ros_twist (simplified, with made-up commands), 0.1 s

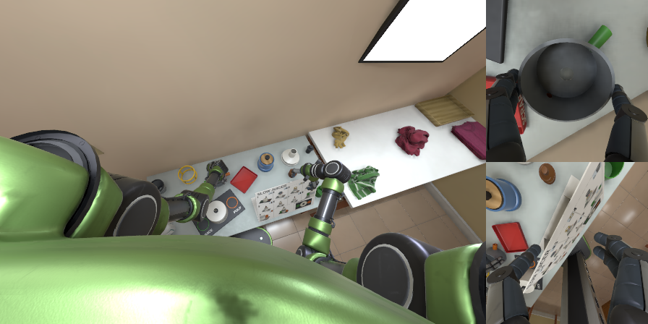R 437 -221 317, 0 0 -100, -42 -91 0, 81, tips 0 -50 146, 12 48 147, -12 48 147. L 453 289 56, 0 0 -100, 37 93 0, 126, tips 0 76 144, 12 -76 145, -12 -76 145. Base. Camera 93 14 1116, 43 10 -90, 22 -97 0

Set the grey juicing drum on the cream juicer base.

right_twist: {linear: {x: 0.000, y: 0.000, z: 0.000}, angular: {x: 0.00, y: 0.00, z: 0.00}}
right_gripper: {position: 0.081}
right_thumb: {thumb_x: 0.000, thumb_y: 0.000, thumb_z: 0.000}
right_index: {index_x: 0.000, index_y: 0.000, index_z: 0.000}
right_middle: {middle_x: 0.000, middle_y: 0.000, middle_z: 0.000}
left_twist: {linear: {x: 0.000, y: 0.000, z: 0.000}, angular: {x: 0.00, y: 0.00, z: 0.00}}
left_gripper: {position: 0.111}
left_thumb: {thumb_x: 0.000, thumb_y: -0.078, thumb_z: 0.035}
left_index: {index_x: 0.000, index_y: 0.060, index_z: 0.029}
left_middle: {middle_x: 0.000, middle_y: 0.057, middle_z: 0.028}
cmd_vel: {linear: {x: 0.000, y: 0.000}, angular: {z: 0.00}}
